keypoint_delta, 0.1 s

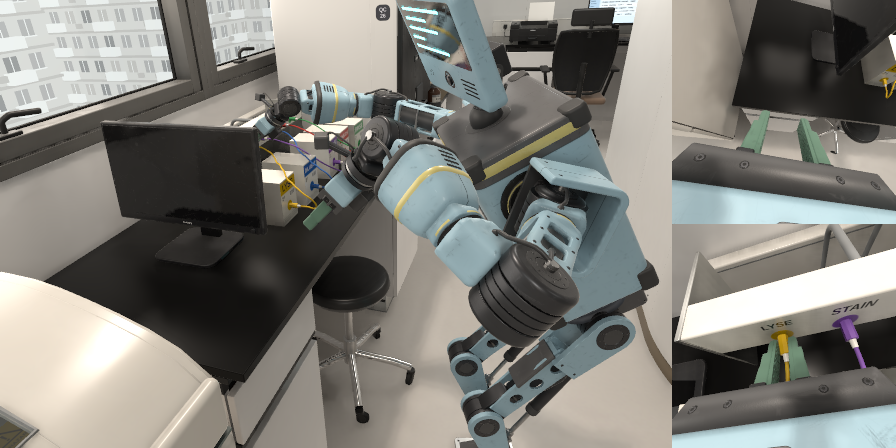R -307 468 1535, -69 68 24, 35 2 94, 13. L -57 385 791, -61 73 29, 43 0 90, 40. Base. Camera 1504, -3 45 89, 100 6 0

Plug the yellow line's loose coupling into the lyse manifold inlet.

R491499502498493515488492490 L498501500501499501501499501 B500500500
